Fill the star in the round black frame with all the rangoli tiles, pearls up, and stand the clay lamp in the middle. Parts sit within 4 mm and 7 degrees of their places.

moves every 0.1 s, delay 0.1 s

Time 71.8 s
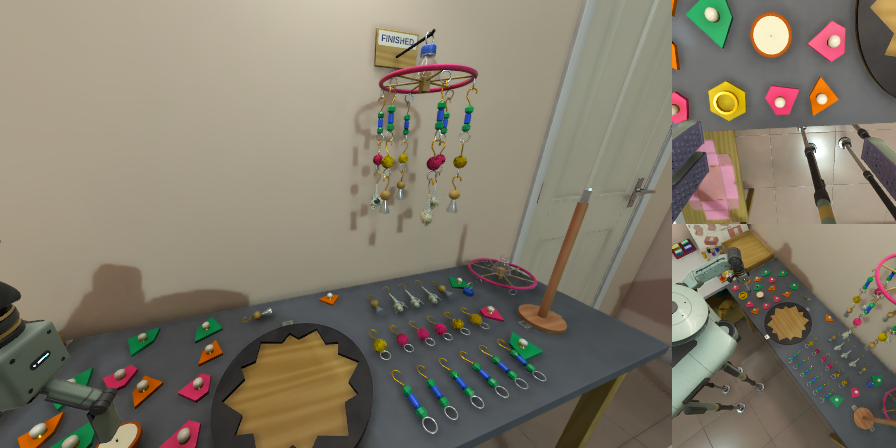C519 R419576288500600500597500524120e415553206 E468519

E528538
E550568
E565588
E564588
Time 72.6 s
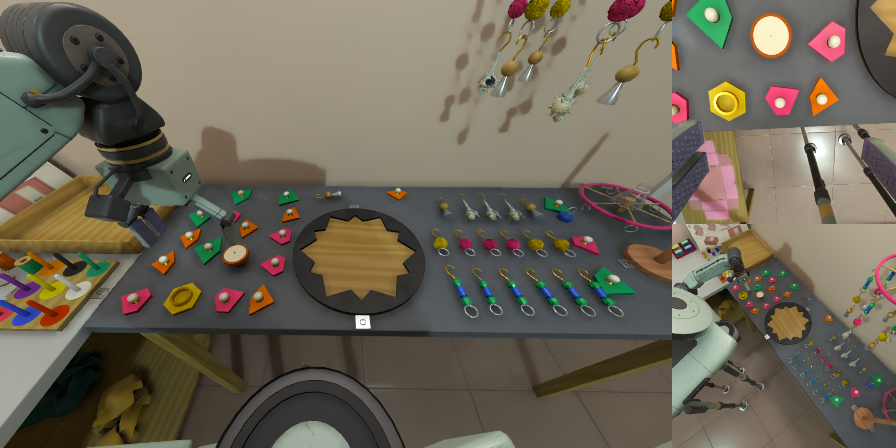C544 R442567314500600500600500492120e412544238 E486544

hold
hold
hold
R494500503500500500460e503493496
R486501506500499500460e506488493
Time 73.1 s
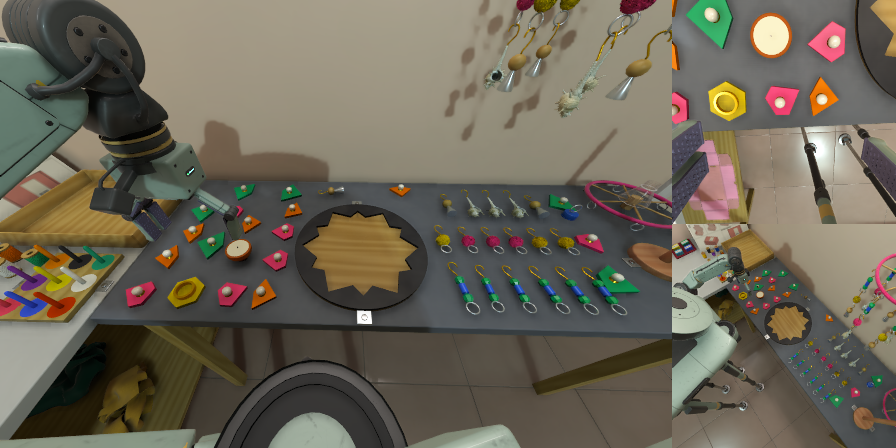C544 R443567315500600500600500492120e412543239 E487545

R474502511500499500460e503494498
R464503517500499500460e499502506
R456507521500498500460e496507512
R452511523501498501460e494510514
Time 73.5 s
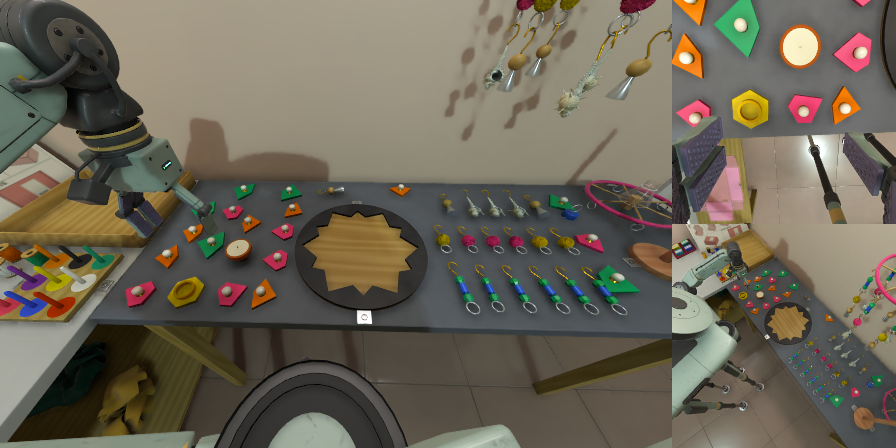C544 R430568321500600499600500493093e413541238 E487545

R452516522501499501460e495509512
R453522522500499501460e499501511
R457529520500498501460e499502510
R461534518501498501463e495512511
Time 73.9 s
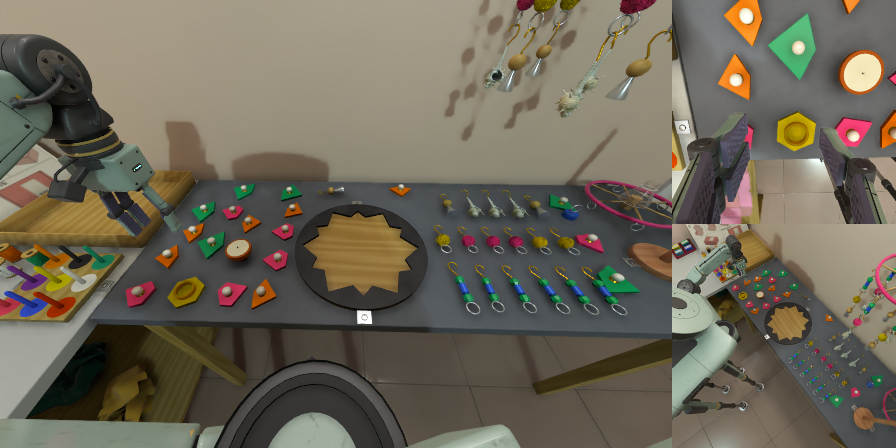C544 R410576330501600499600499495056e412544244 E487545

R467538515e493519508
R475537512501499501500
R484530508
R493519504
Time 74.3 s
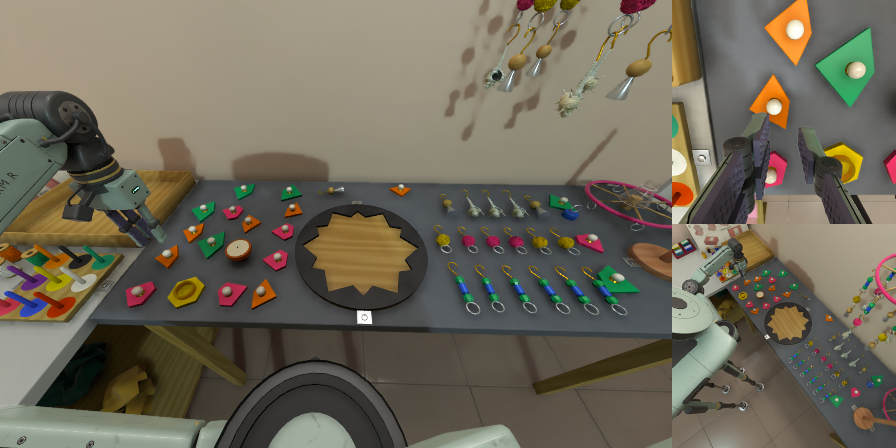C544 R397591336500600500600500498024e409550248 E487545

R497509502500499500500
R499503501500499500500
R500500500
hold
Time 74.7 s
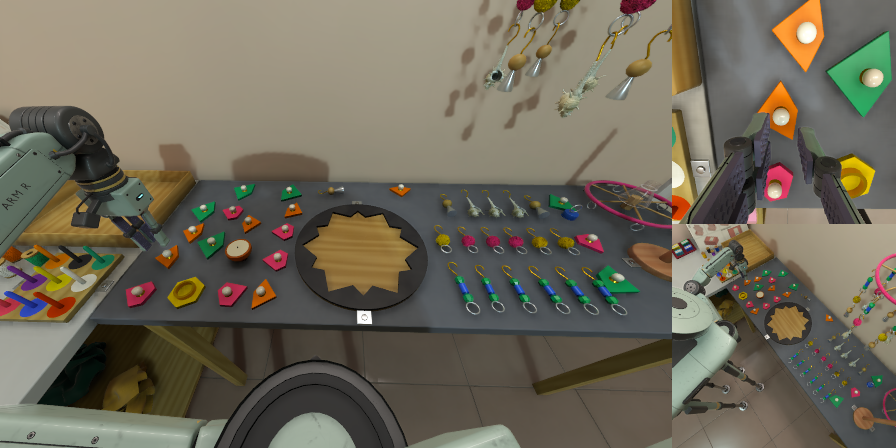C544 R396595336500600500600500498024e409553249 E487545

hold
hold
R500505502
R499510503
R499513502500501500500
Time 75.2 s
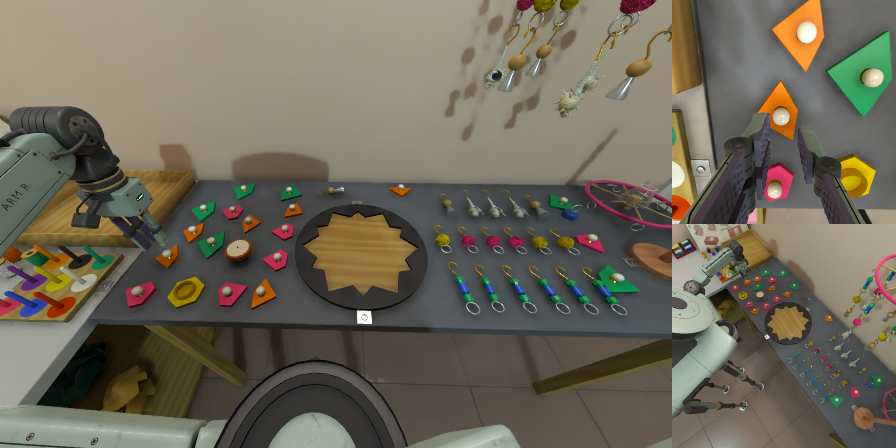C544 R396595337500600500600500498024e408554249 E487545

R499512501
R500507500
R500503500
hold
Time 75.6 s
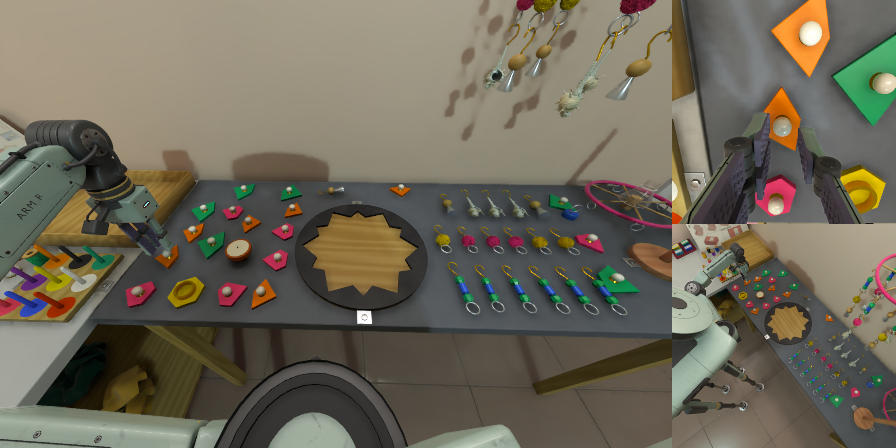C544 R396600337500600500600500498024e408556249 E487545

hold
R500508500e500500498
R500516500
R500517500
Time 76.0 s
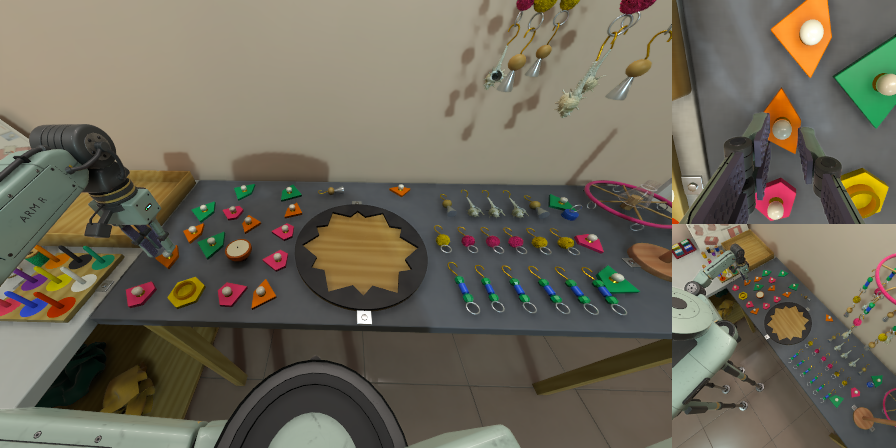C544 R396602337500600500600500498024e408556249 E487545

R500513500
R500507500
hold
hold
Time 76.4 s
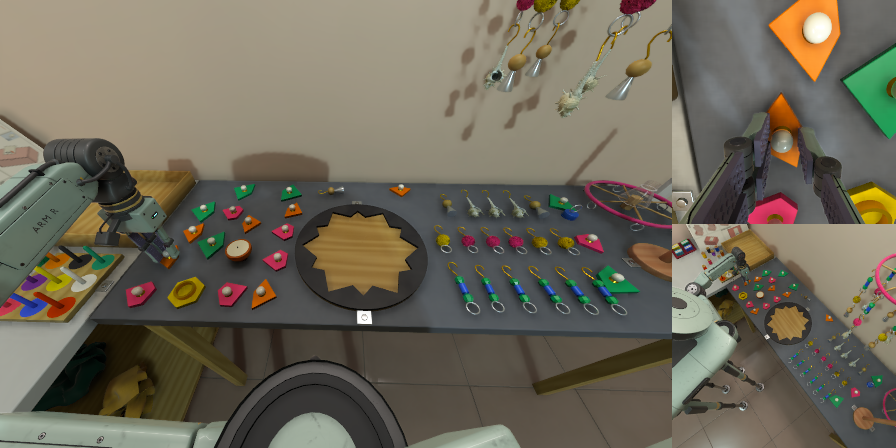C544 R396607337500600500600500498024e407559249 E487545

R500500500500500500476
hold
hold
hold
hold
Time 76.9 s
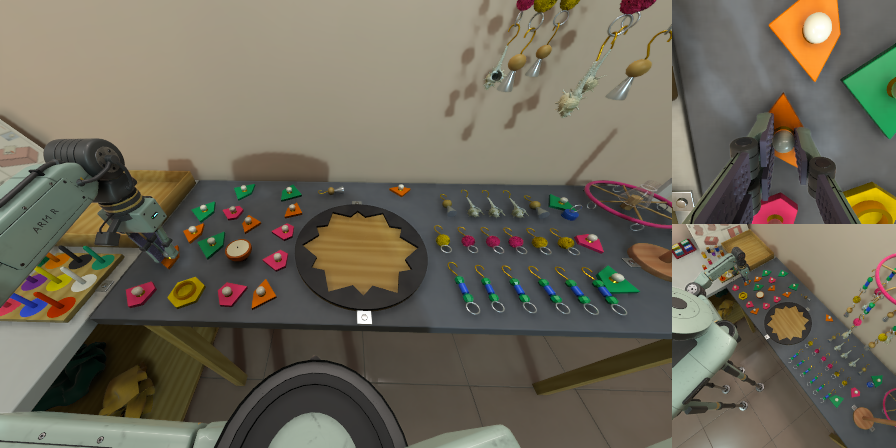C544 R396607337500600500600500498017e407559249 E487545

hold
R500499500
R500494500
R501487500
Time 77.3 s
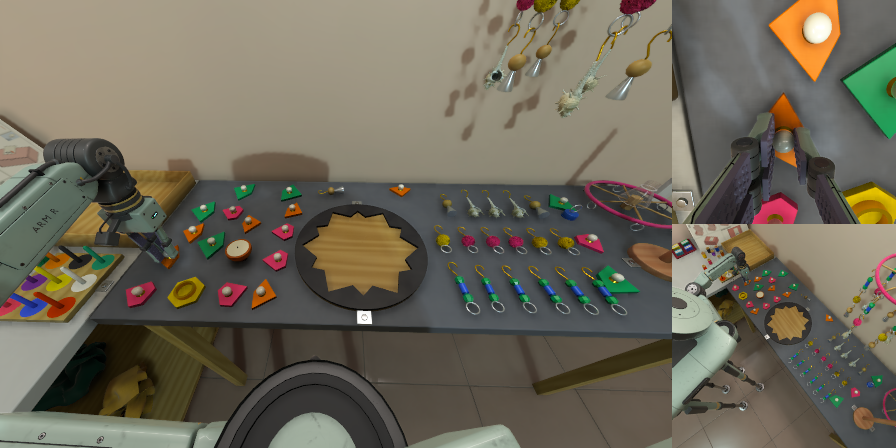C544 R396607337500600500600500498016e407559249 E487545

R507476501500501500500
R516469502500502500500e505481502
R532475503500503500500
R546487504500503500500
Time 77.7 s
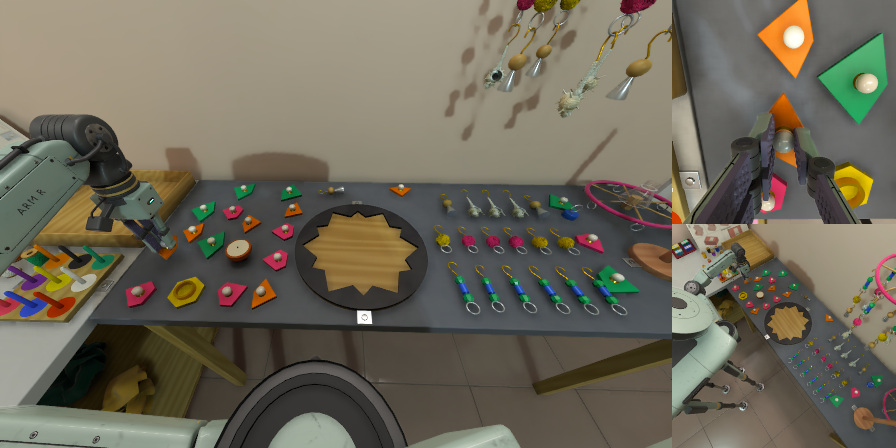C544 R400596338500600500600500496016e408554249 E487545

R553496505500503500500e502493505
R553499505500503499500e502493508
R554500505500503499500e502494511
R554500505500503499500e503494515
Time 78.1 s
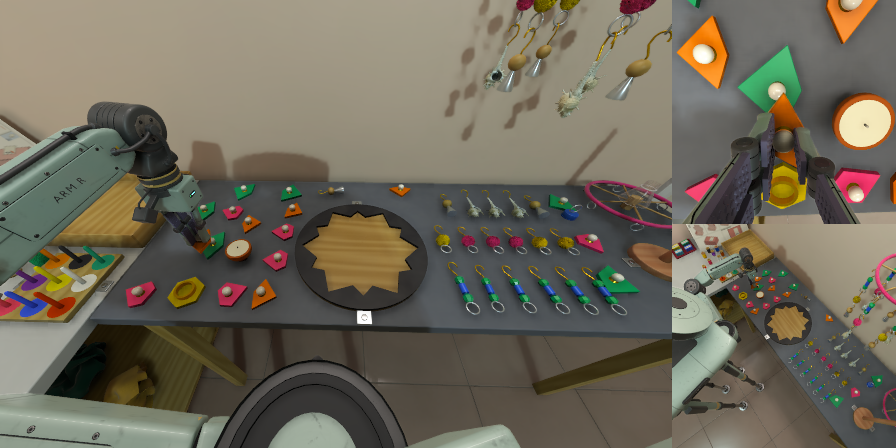C544 R423594340499600500600501491016e409551251 E487545

R554500505500503499500e503495516
R554500505500503499500e504494520
R554500505500503499500e506492523
R554500505500503500500e508491527
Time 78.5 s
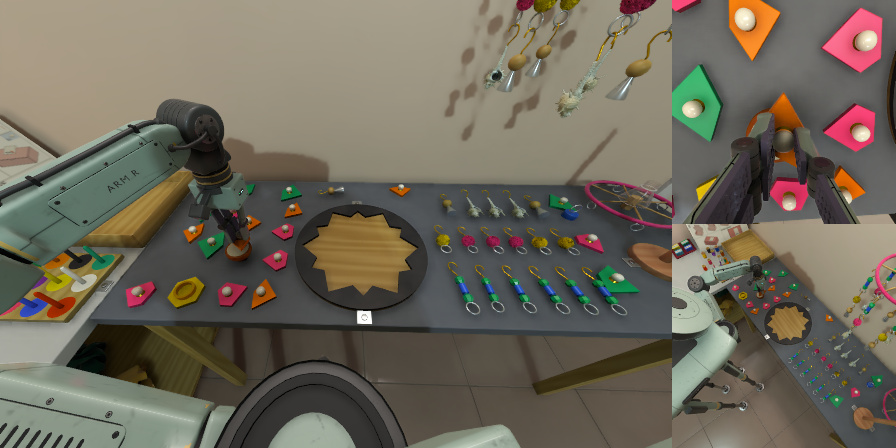C544 R446594342500600500599501487016e411548258 E487545

R553501505500503500500e509492528
R553500506500503499500e511491530
R554500505500503499500e512494533
R553502505500503499500e510507539
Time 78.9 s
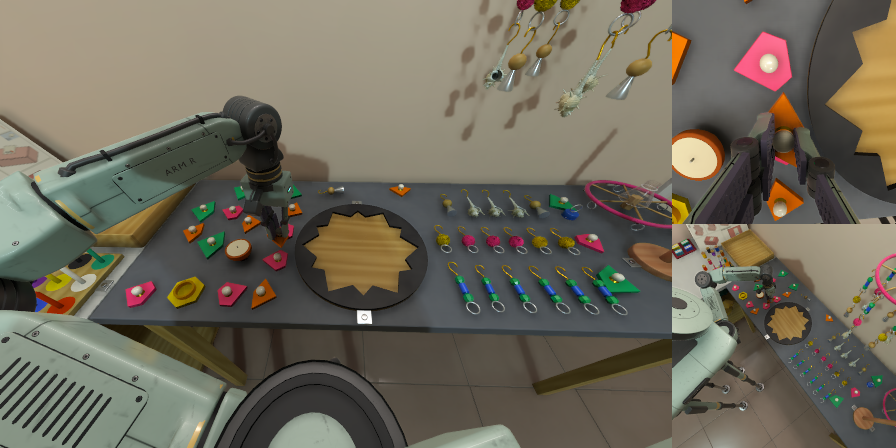C544 R469594344499600500598501482016e415543270 E487545

R544509504500503499500e509512536
R535515504500503499500
R519517502
R507515500500502500500
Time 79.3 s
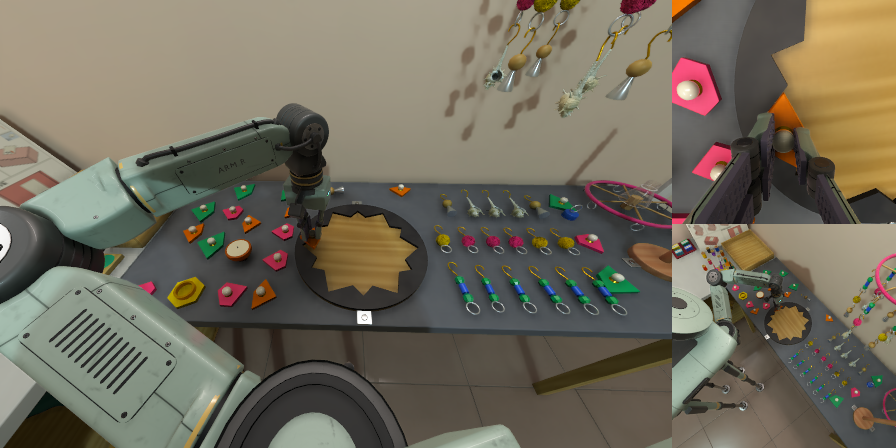C544 R487599346500600500598500478016e419546285 E487545

R500508500
hold
R499500500
hold
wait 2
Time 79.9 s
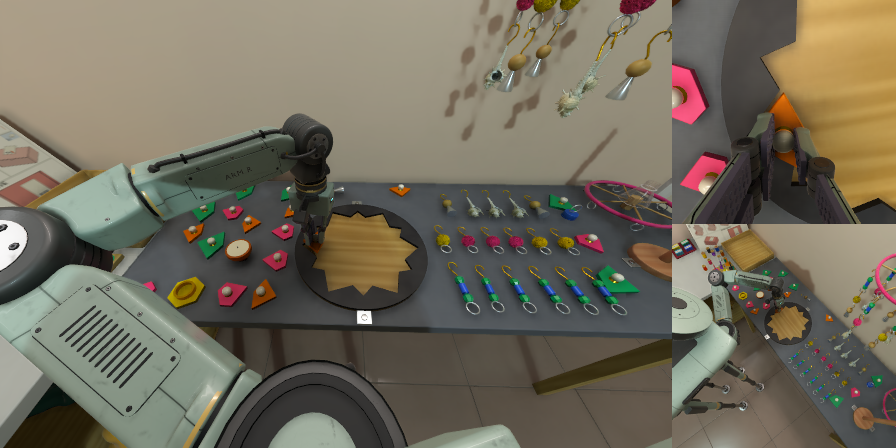C544 R487602346500600500597500477016e419548287 E487545

R499504499502499497500
R498508498503497495500
R497509499
R497508500501499499500
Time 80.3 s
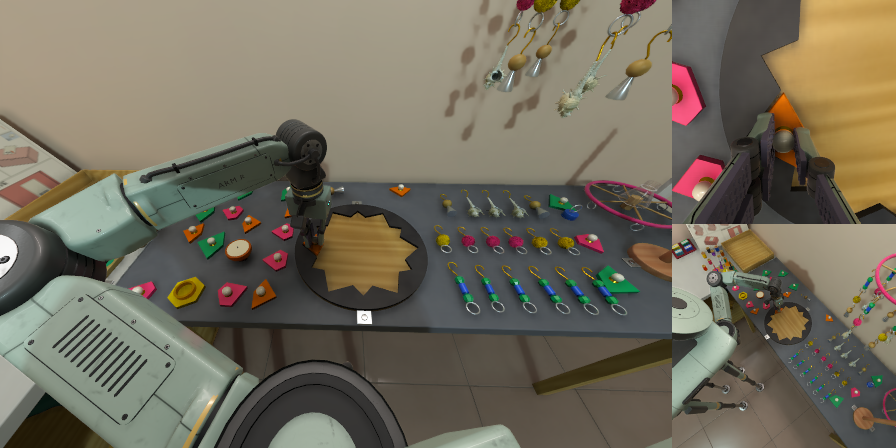C544 R487604345504600503598497479016e417550284 E487545

R499506500
R500503500500500500510
R500503500500500500509
hold
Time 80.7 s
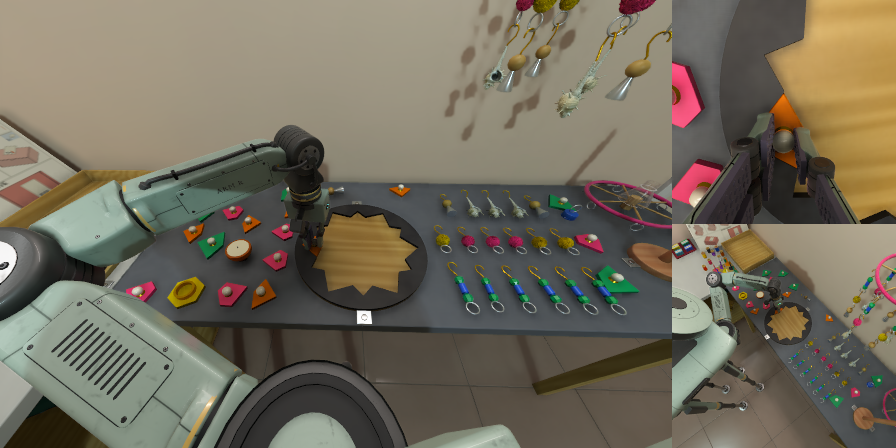C544 R486606345504600503598497479017e416552283 E487545

hold
R499501500
R499496500
R498488500
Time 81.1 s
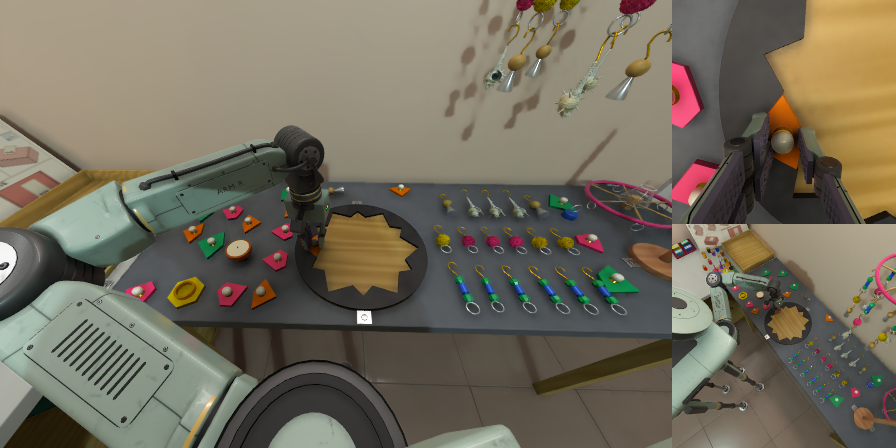C544 R486606345504600503598497480024e416552283 E487545

R490479502500499500500e501489493
R479474503499498500500
R464481505499497501500
R452491508500497501500
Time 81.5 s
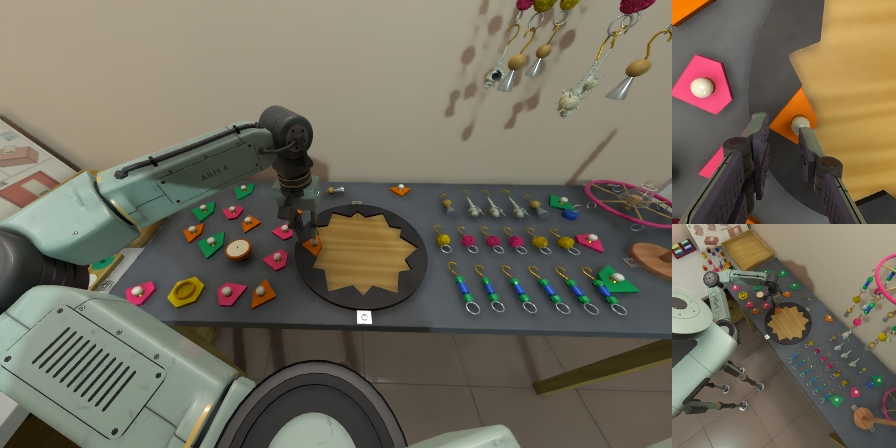C544 R480597346504600503598497481025e416549280 E487545

R447498509500497501500e491506479
R447500508499497501500e492506481
R445500508499497501500e494505484
R445501508499497501500e495505487
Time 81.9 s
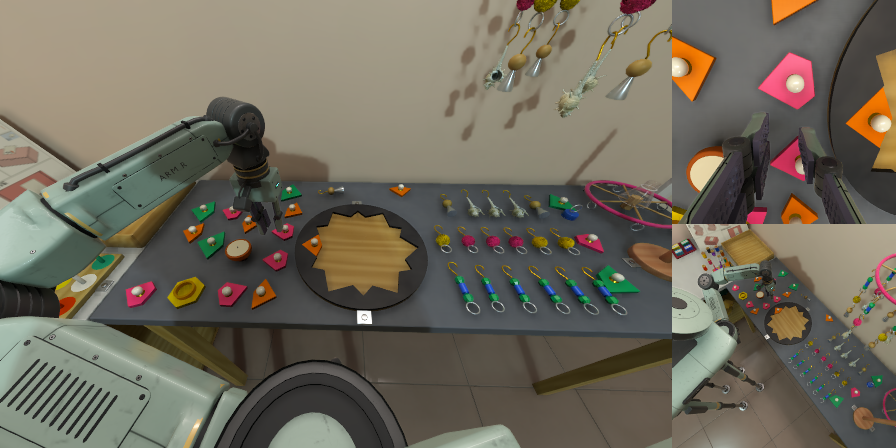C544 R460595349503600502599497485025e412551272 E487545

R447501508500498501500e496504489
R446500508500497501500e497504492
R446500508500497501500e498504496
R447500508500497502500e499503499
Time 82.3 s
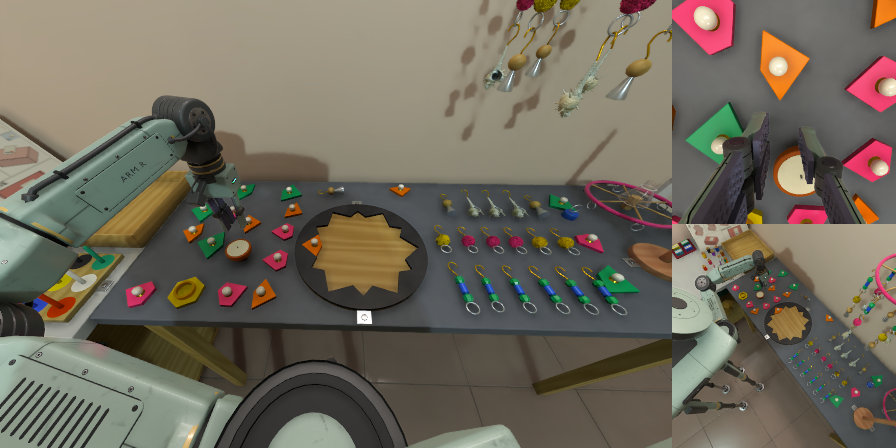C544 R434595353503600501599497490025e411553267 E487545

R447500508500497502500e500501502
R448501508500497502500e501500505
R452503508500497501500
R457505507500497501500
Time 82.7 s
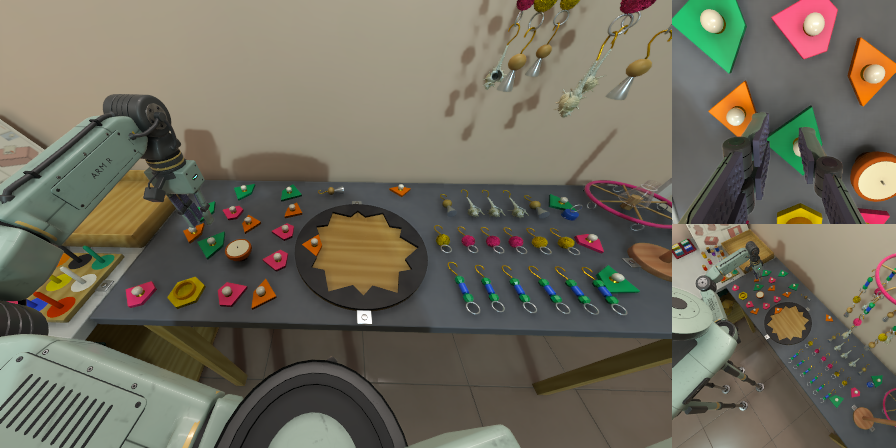C544 R411596356501600501600499494025e410554267 E487545

R474509505500498502500
R491512503500499502500
R500508501500499501500
hold
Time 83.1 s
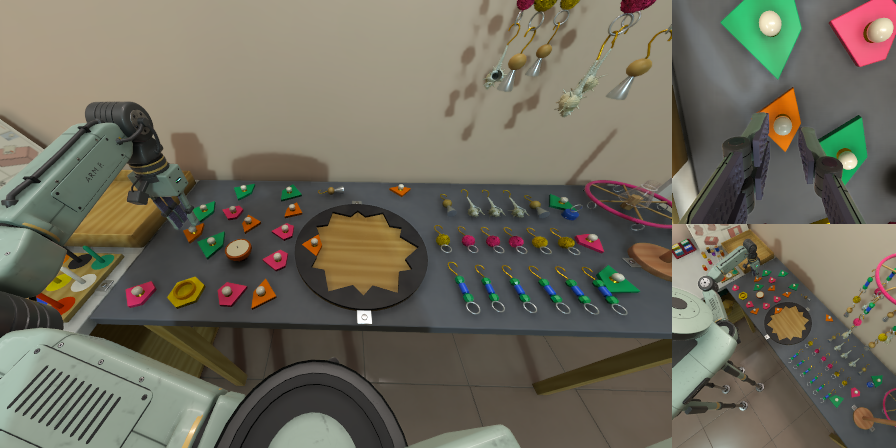C544 R402600358501600500600499497025e410557270 E487545

hold
R500500501
R500502501
R500509501
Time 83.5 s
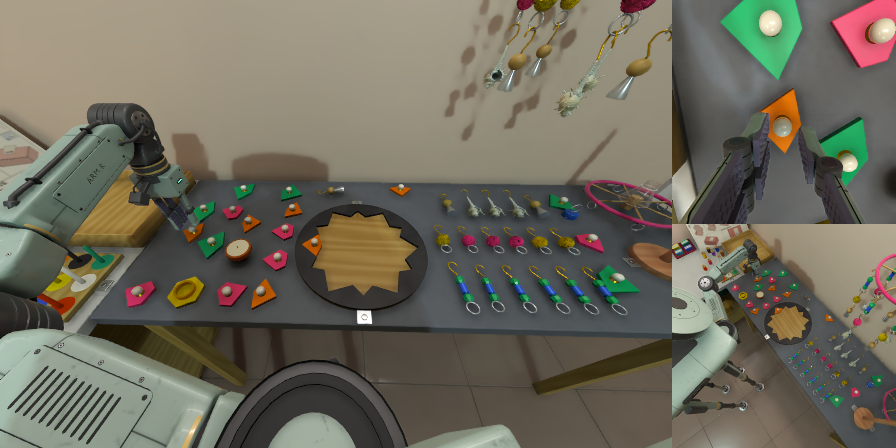C544 R402600358500600500600500498025e410557270 E487545

R500516501e498506499
R500517501e498506499
R500514500e499504499
Re499504499
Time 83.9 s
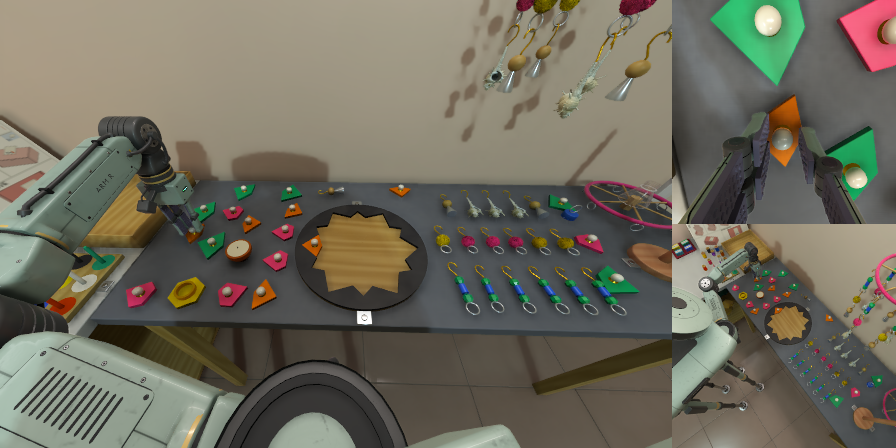C544 R402606358500600500600500498025e410560270 E487545

R500501500
hold
R500501500500500500475
hold
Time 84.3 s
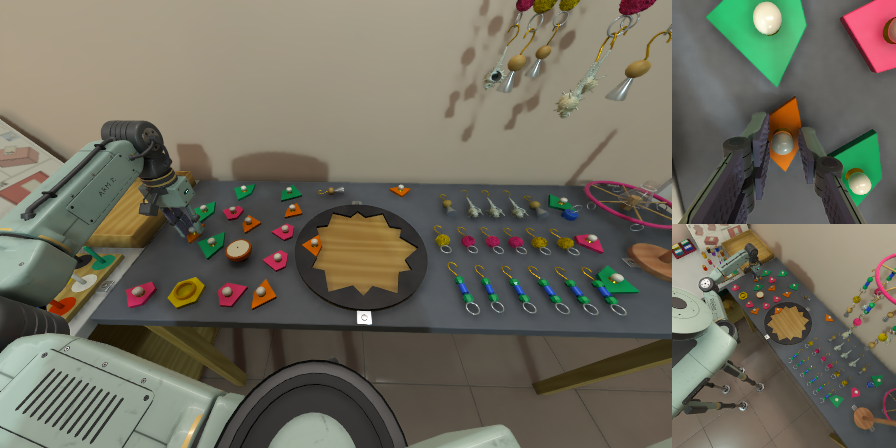C544 R402607358500600500600500498025e409561269 E487545

R500500500
hold
hold
hold
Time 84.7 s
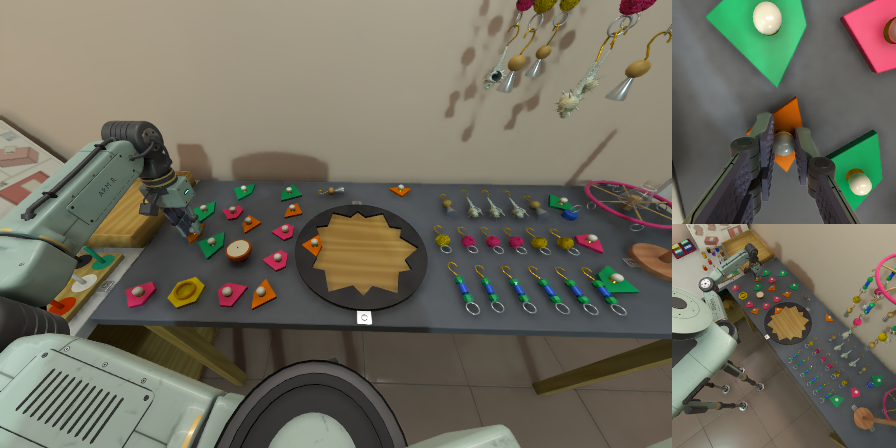C544 R402607358500600500600500498016e409561269 E487545

R500499500
R500493500
R502485500500501500500
R510475501500506500500
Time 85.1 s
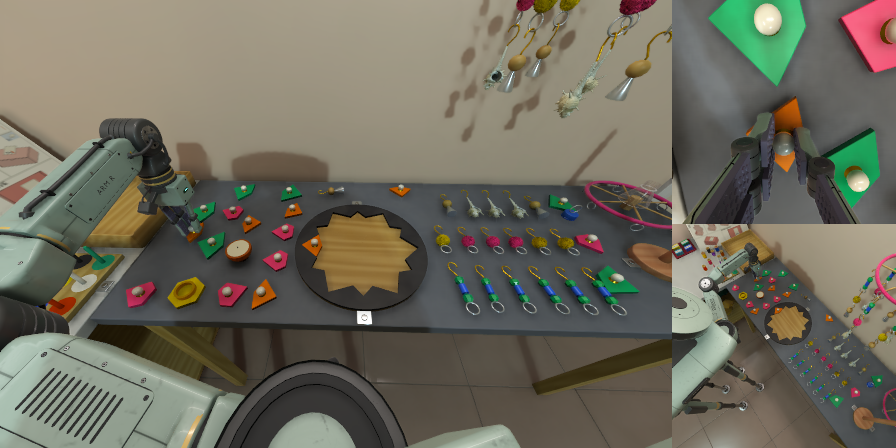C544 R402605358500600500600500497016e409561269 E487545

R521469503500510500500e505484505
R537476505500513500500e506484506
R550490506499513500500e505491508
R556498506499513500500e504497511
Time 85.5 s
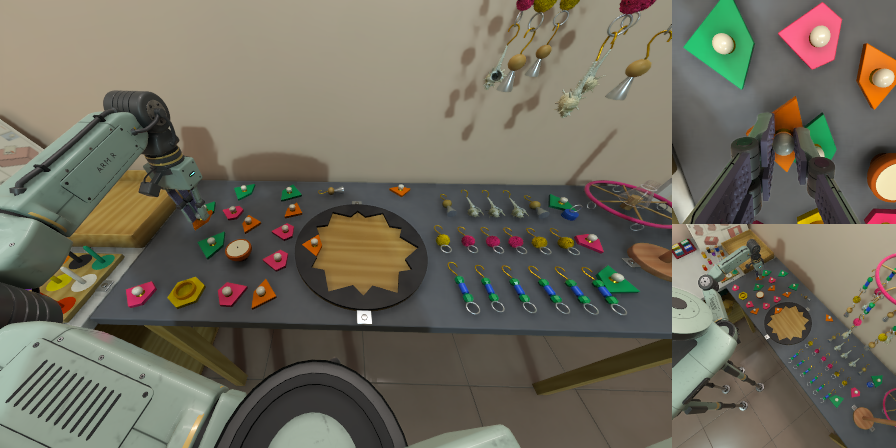C544 R414595360500600501598500482016e411554271 E487545

R559499507500513500500e504500514
R557500507500513499500e506498516
R558501507500513499500
R557500507500513499500
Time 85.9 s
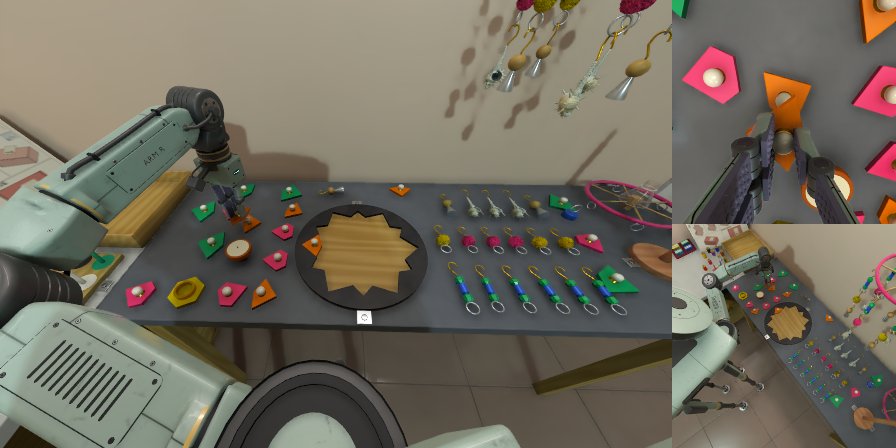C544 R438595363499600500593501464016e413553277 E487545

R558500506500513499500e511498525
R556500506500513500500e513496526
R558500507500513500500e516496529
R557500507500513499500e518498530
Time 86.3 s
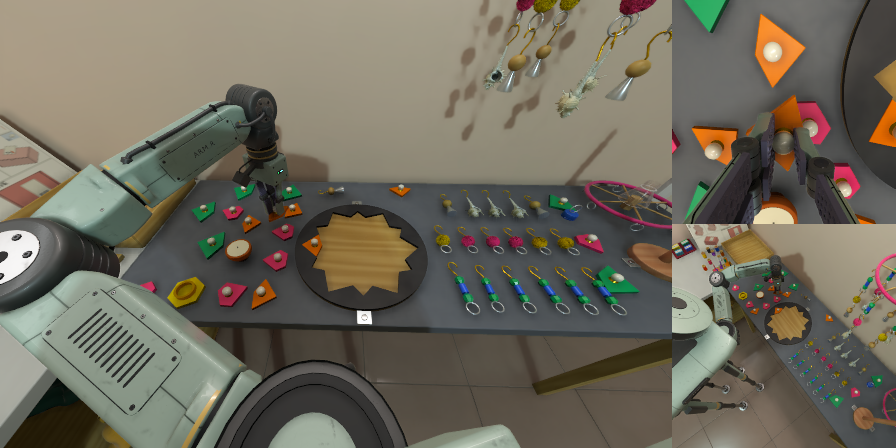C544 R463595365499600500584501446015e418552287 E487545

R557501507500513499500e520499531
R558500507500513500500e523498532
R555501506500513500500e525497531
R551507506500514499500e524500528
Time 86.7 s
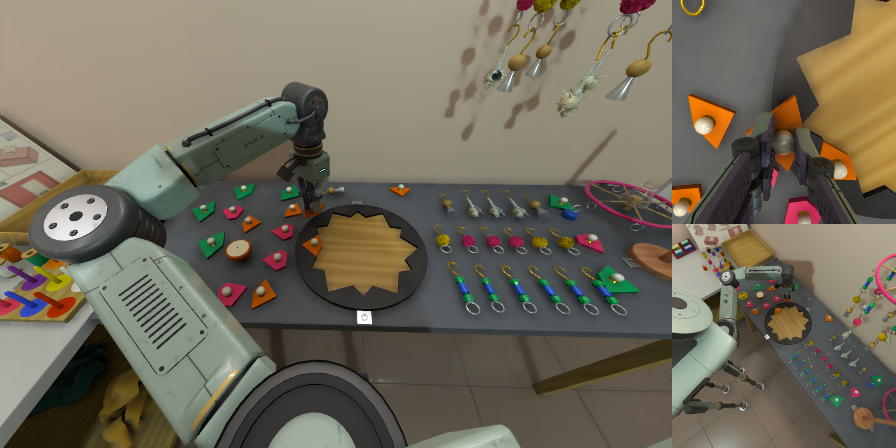C544 R488595368499600500572500431015e427551301 E487545

R541513505500513499500
R523516503500510499500
R508515501500508500500
R500509500501505500500
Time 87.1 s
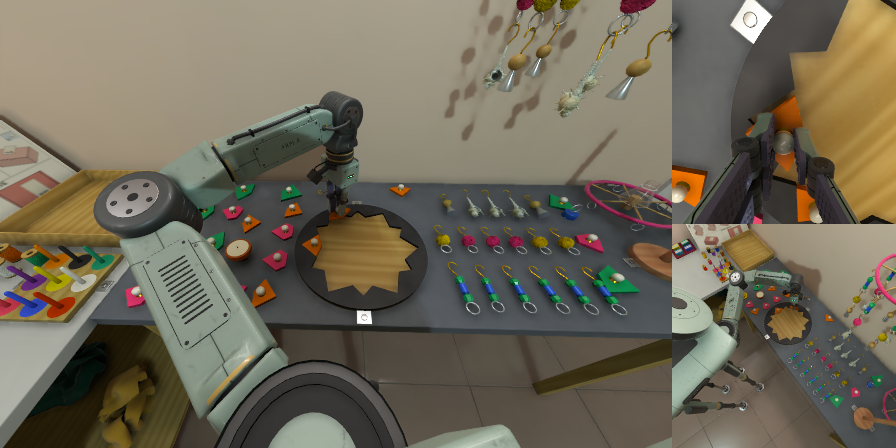C544 R502600370500600500559500419015e435553311 E487545

hold
hold
hold
R500503500500503500500
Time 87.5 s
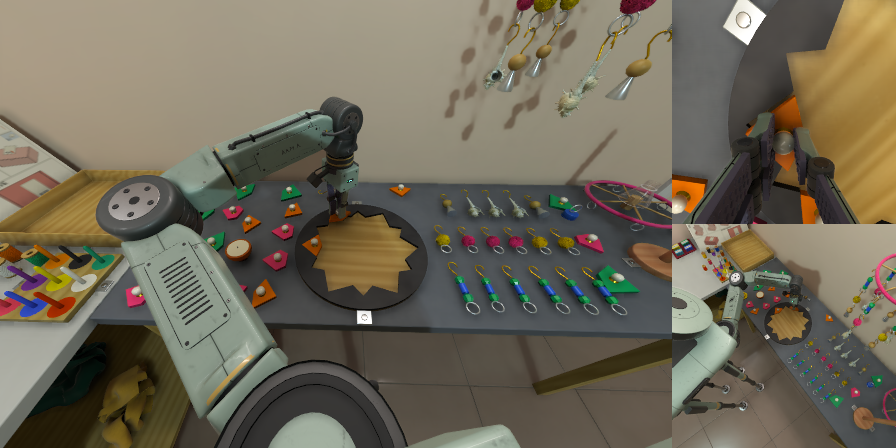C544 R502602370500600500557501418015e435554311 E487545

R500507499500506500500
R499509500
R499508502
R499505502
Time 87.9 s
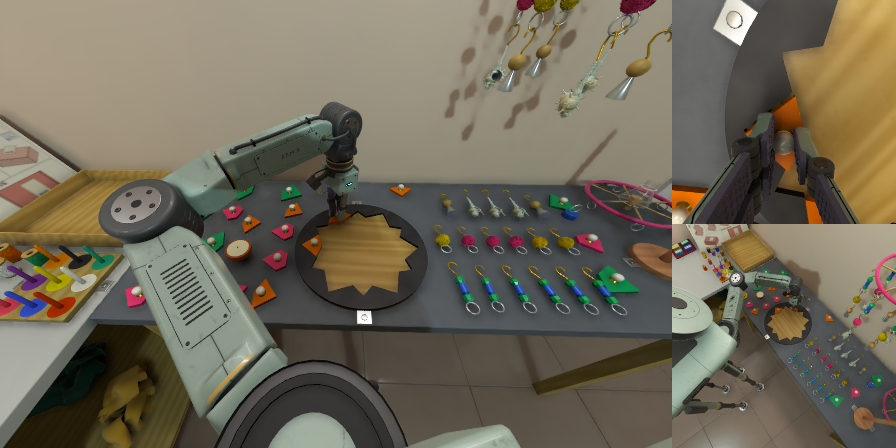C544 R502604370500600500552501415015e434556311 E487545

R500503500500500500510
R500502500500500500509
R500501500
hold
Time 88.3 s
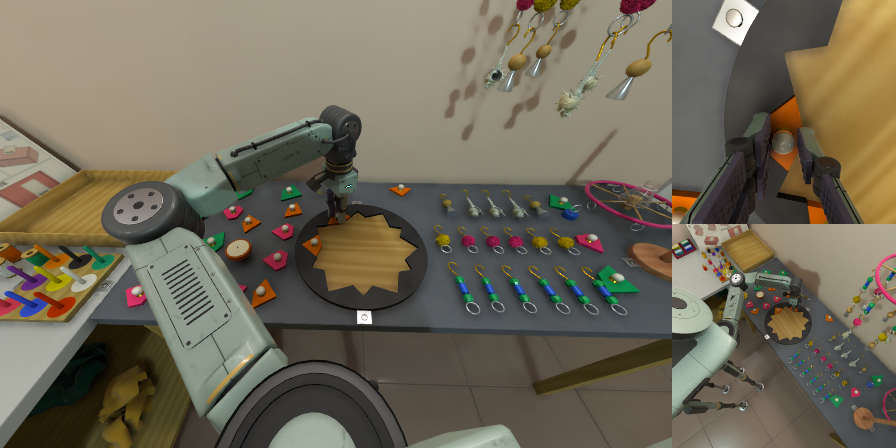C544 R502606370500600500552501415025e434557311 E487545

R500499500
R500494500
R499488500
R491480503e499489495
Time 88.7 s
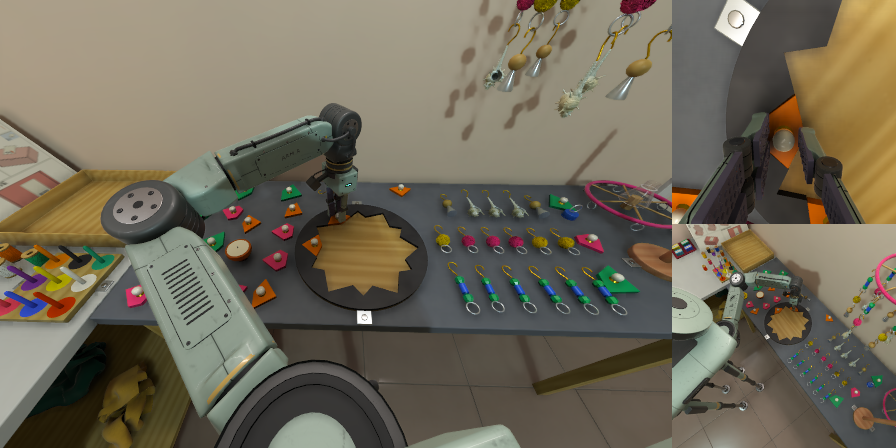C544 R502604370500600500552500415025e434557311 E487545

R480475506500499500500e496489492
R466481510e492493489
R456492514499499500500e488500487
R449498517e487503487
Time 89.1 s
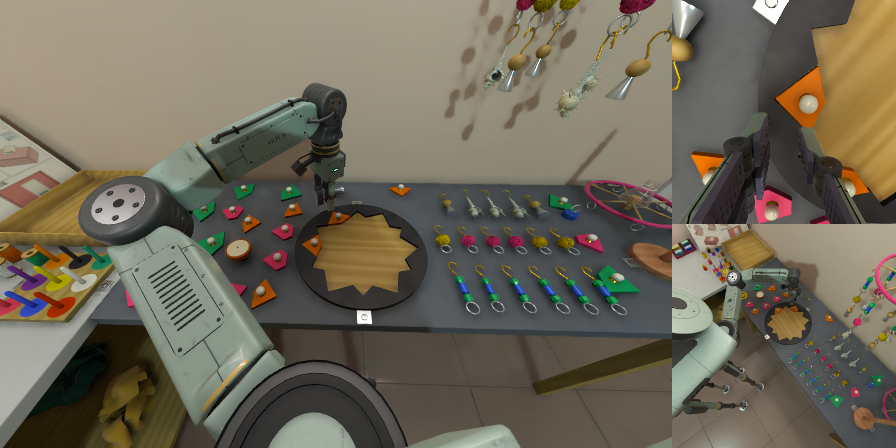C544 R491596373500600500553500415025e433553308 E487545

R450500516500499500500e489503489
R455503514
R462506512501498500500
R477510507
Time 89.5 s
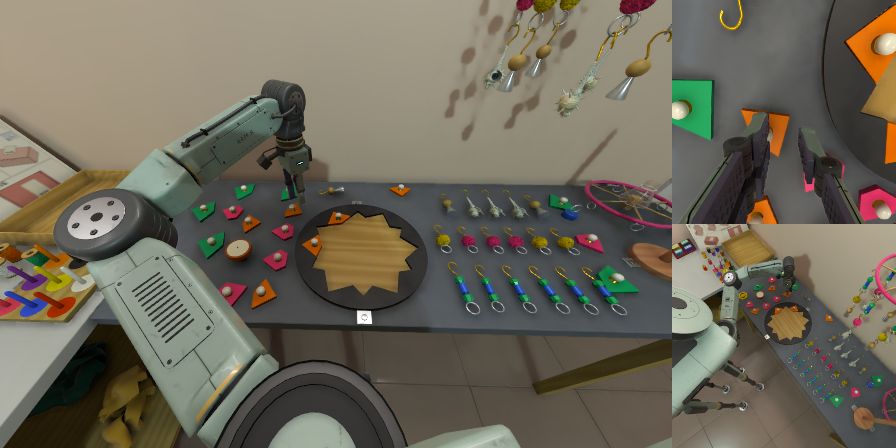C544 R471596380501600500554499416025e428555303 E487545

R491511503500499501500
R499508501
hold
hold
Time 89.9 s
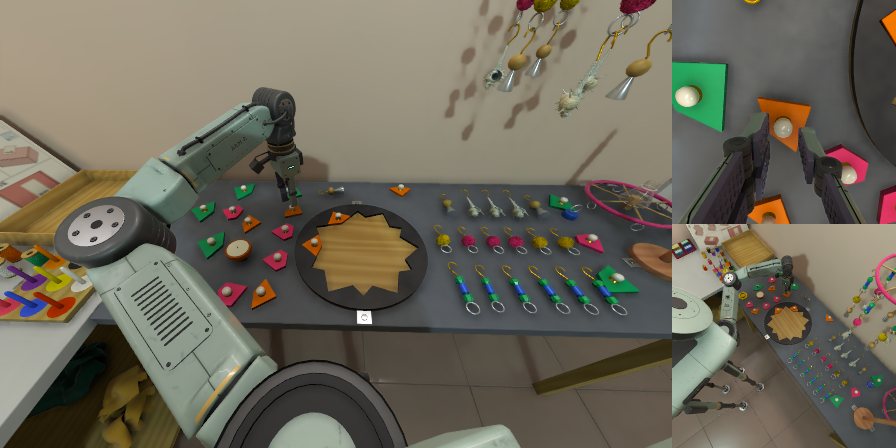C544 R467600381500600500555500417025e426557303 E487545

hold
R500508500
R500516499
R500517499e497506498
R500512500
